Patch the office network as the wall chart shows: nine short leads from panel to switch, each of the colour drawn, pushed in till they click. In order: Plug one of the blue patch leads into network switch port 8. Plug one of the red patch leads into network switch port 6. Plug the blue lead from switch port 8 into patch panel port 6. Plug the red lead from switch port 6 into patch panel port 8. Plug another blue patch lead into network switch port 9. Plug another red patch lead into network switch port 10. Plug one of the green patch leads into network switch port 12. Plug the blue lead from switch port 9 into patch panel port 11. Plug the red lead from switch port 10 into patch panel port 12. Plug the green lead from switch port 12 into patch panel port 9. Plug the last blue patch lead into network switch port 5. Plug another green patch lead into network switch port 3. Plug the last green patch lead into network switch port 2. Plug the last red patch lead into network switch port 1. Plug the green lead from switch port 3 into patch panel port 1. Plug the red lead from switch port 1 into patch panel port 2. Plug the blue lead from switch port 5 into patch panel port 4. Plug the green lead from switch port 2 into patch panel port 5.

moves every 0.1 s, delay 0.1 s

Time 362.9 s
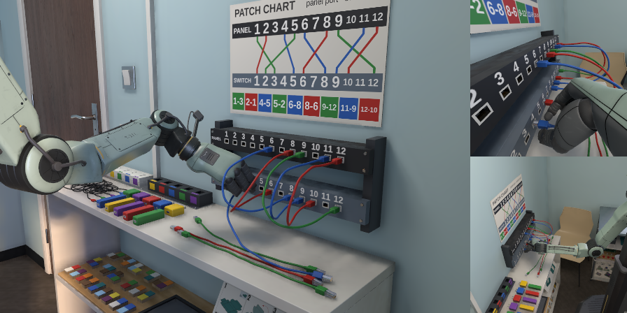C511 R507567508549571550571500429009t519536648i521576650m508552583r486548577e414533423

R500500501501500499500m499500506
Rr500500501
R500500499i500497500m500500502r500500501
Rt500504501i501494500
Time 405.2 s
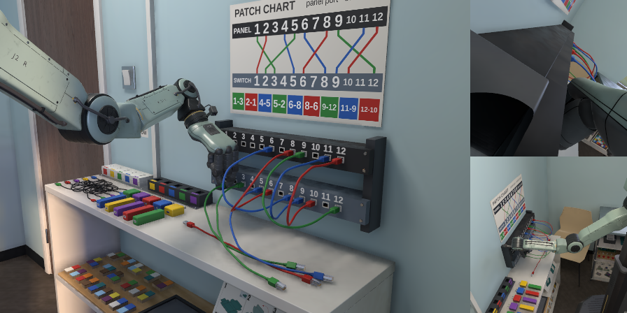C511 R494565518507600504569498427002t520541648i522570650m508553578r486551569e428516458

hold
hold
hold
R500500501
hold
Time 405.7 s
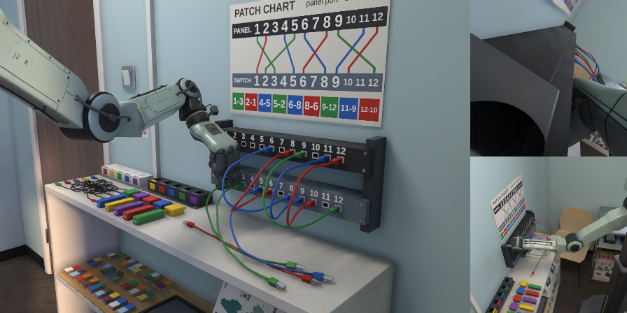C511 R495565519507600505569498428002t520541648i522570650m508553578r486551569e429515458

R501500501
R502500501
R502499502
R502499502
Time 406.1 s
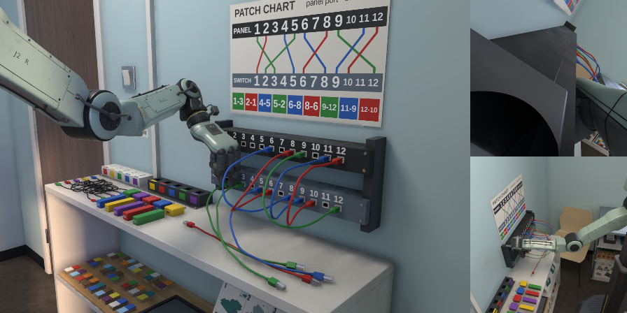C511 R496565519507600505569498428002t520541648i522570650m508553578r486551569e429514459

R502500502
R502500502
hold
hold
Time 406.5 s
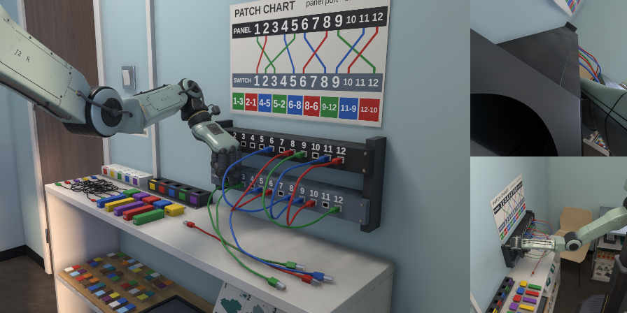C511 R496565520507600504569498428001t520541648i522570650m508553578r486551569e430513460

Ri501493498
Rt501508498i501491498
Rt501511497i501489496m500501499r500500499
R501500501t502514496i502485495
R501500501501500499500t502509498i502490497m500501498
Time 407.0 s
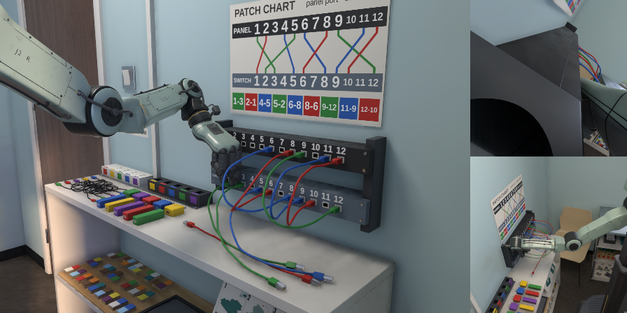C511 R496565520507600504569498428001t519541648i521570650m508554577r486551569e430512460

R502499502t502508498i501492498r500501499
R502500503501500499500t503509498i502490497
R503500503t503511497i502488496
Rt503513496i502487495
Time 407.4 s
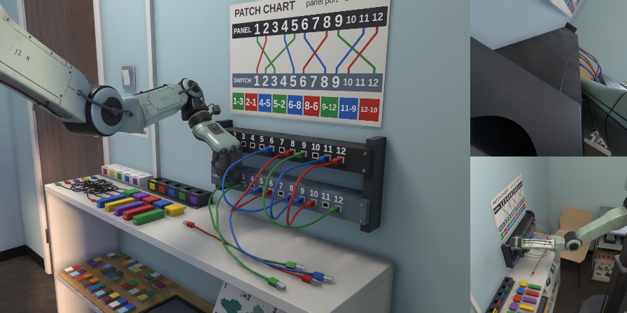C511 R497565521508599506569498428002t519542649i522570650m508554576r486552568e430512460

R502500502t503514496i502485495
Rt504516495i503484494
Rt504516495
hold
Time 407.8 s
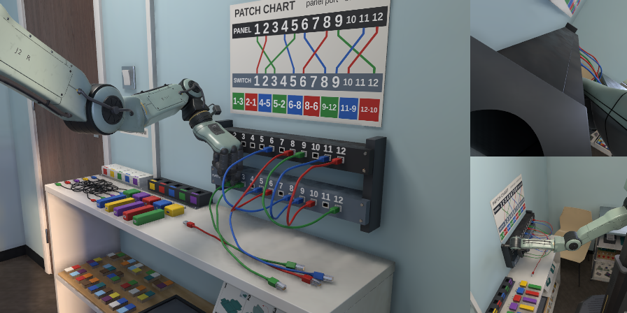C511 R497565521508599506569498428001t519542648i522570650m508554576r486552568e430512460

Rt503512497i502488496
R500500501t501504499i500496499
R499500500501500499500t500499500i499500500
R497501498506502493500i500501500
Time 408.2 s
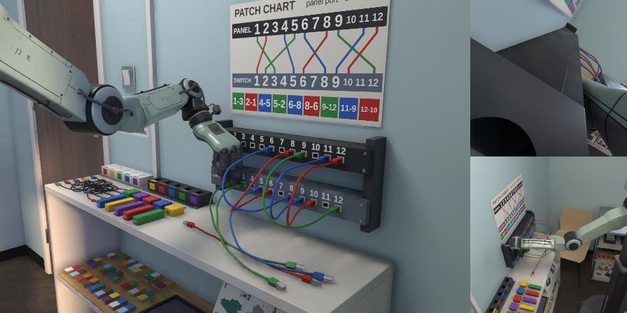C511 R497565521509599506569498428002t519541649i521570650m508554576r486552568e430513460

R495502496511505487500t500499500
R492504493514507482500i500501500
R491505492517508478500t500497500i499503500
R490506493518509476500t500495500i499507500m500498503r500498503
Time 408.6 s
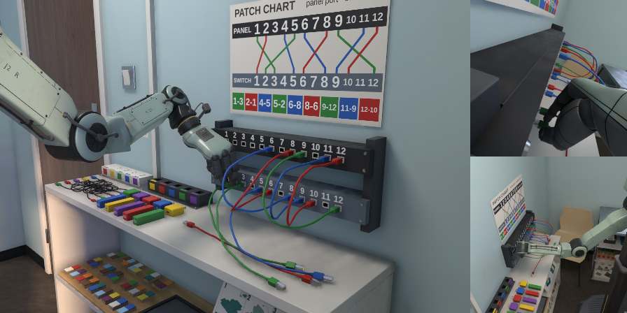C511 R496565520535591524562497421005t519539649i521572650m508554576r486552568e420529450

R491507494518509476500t501495500i499507500m500499504r500497507
R492507495517508478500t501497500i500504500m500499509r500497508
R493506495516507480500i500501500m500501506r500498507
R495503497510505487500m500500504r500499505
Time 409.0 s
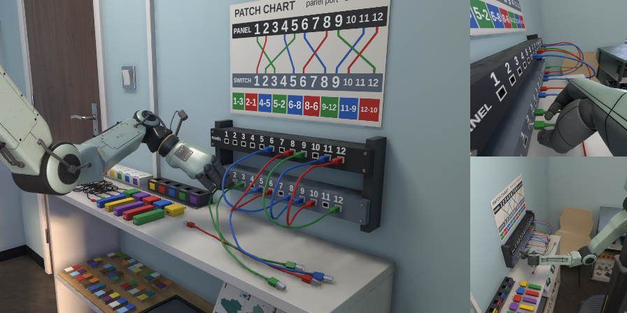C511 R494567518565566538551500414011t520535649i521577650m508553583r486548576e411539440

Ri499500500m500500503
Rm500500503r500500502
R501501499500500500500t500501500
Rm500500503
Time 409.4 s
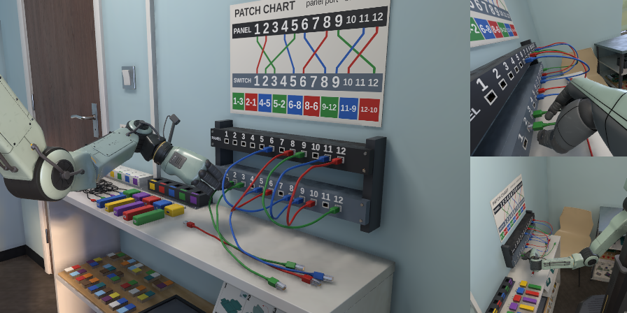C511 R493567518568562539549500413012t520535649i520578650m508553586r486548579e410540439

Ri500499500m500499503
Rt500504500i501496500
R500500500t500505500i501495500
Rt500505500i501495500
Rt500505500i500495500
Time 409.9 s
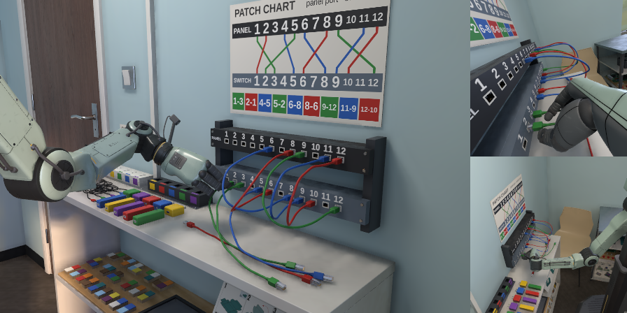C511 R493567518568562539549500413005t520539649i521573650m508552589r486548579e410540439

Rt500505500i500495500
Ri500495500
Rt499500500i500498500
Rt501513496i502487496m500500499r500500499
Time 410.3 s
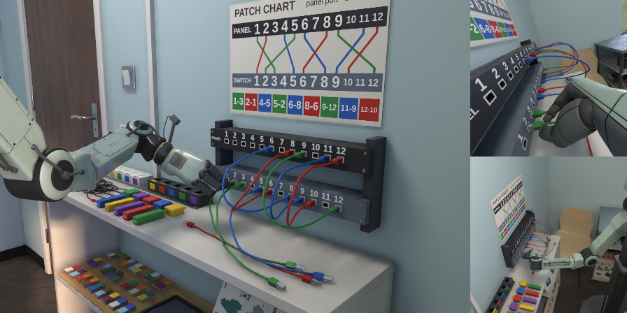C511 R493567518568562539549500413000t520542649i521570651m508552589r486548579e410540439

Rt503528489i505472488m500500496r500500497
Rt505541481i508461479r500500496
Rt506537482m500500496
Rm500500496r500500497
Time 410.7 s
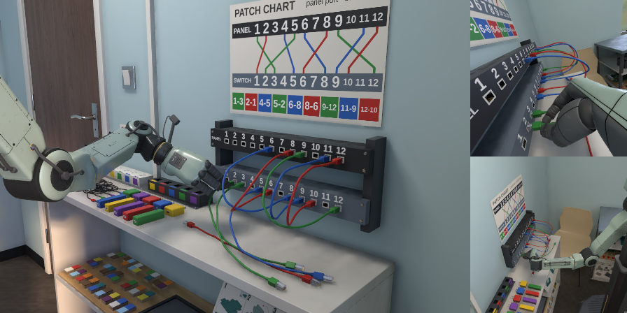C511 R493567518568562539549500413000t518547648i523565650m508552586r486548576e410540439

R502500502t506536482m500500496r500500497
R503500503t507536482m500500496r500500497
R505500505m500500496r500501497
R507500508t508536482m500500496r500501497
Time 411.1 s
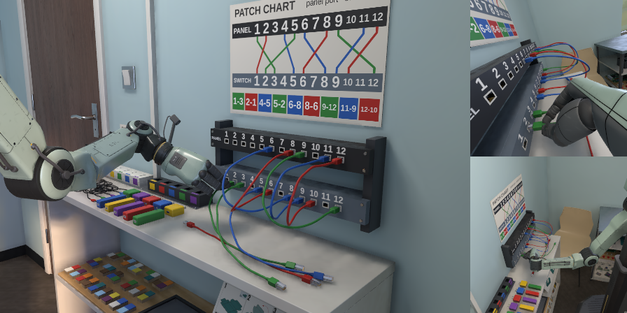C511 R493567518568562539549500413000t516548647i522565650m508552581r487548572e410539440

R509501509
R510501510m500501497r500501497
R511502512
R513502514
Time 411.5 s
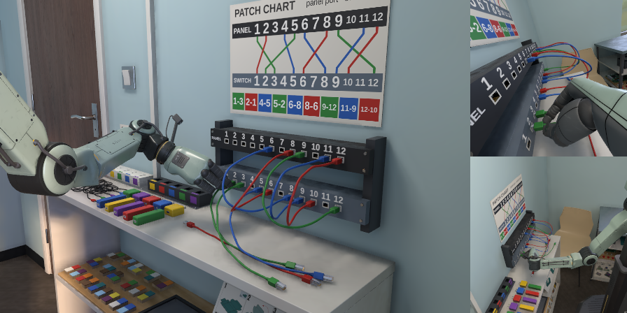C511 R495567519569562538548500412000t514549647i522566650m508553577r486550569e412537443

Ri508463480m500501499r500502499
R513503514
hold
hold
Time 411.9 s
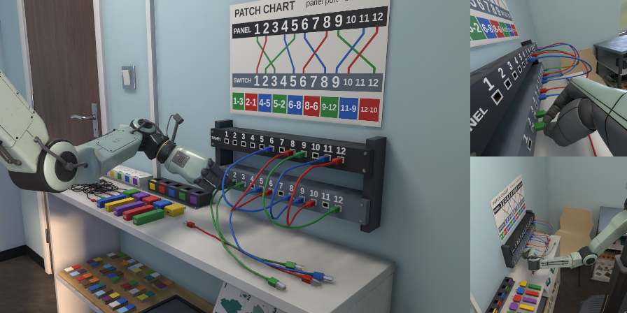C511 R495567519569562537548500412000t513550646i522567650m508554576r486552567e412537443

R506502507501499500500t510531485i507464481m500500501
R501500501500499500500t508517493i504478490m500498504r500498504
R499500500t506497500i500499498m499498511r500497509
R497498499500499500500t506488502i499509500m500499507r500499509
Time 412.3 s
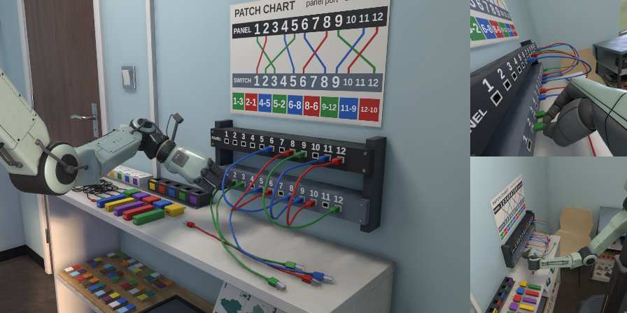C511 R495567519569562537548500412000t514549647i522566650m508553578r486550570e411538442

R493492497501499500500t506487502i499511501m500500505r500499507
R489487495500498500500t505488502i498511501m500500503r500499505
R484484494498495501500t501495501i499504501m500500503r500499503
R480484494495491502500t499500500i500499500m500500503
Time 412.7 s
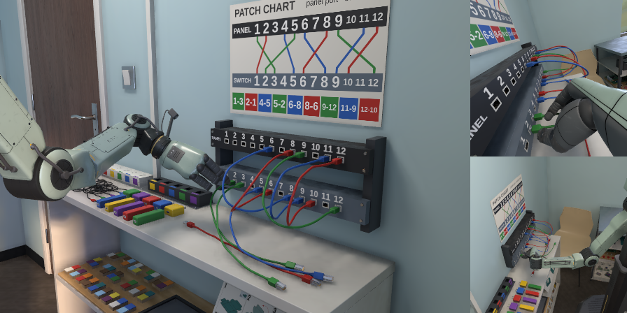C511 R490562517567563540551500414011t521535649i520578650m508552587r487548580e409541438

R479489495491485505500i500498500m500500503
R480497495488479507500
R486505496485474507500
R491510497484471506500
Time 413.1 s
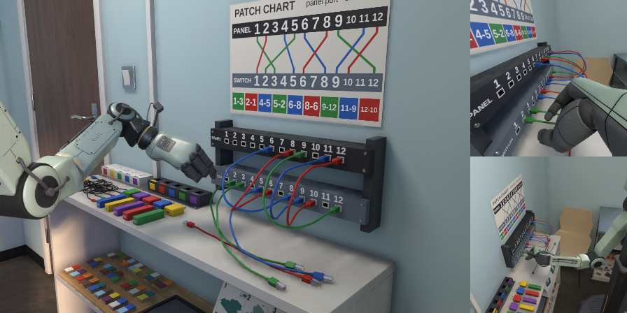C511 R481560516547576545575492434009t519536649i521576650m508552589r487548580e405547429

R493513498484470506500
R492513498484469505500
R491513497484469504500
R489513497485469503500
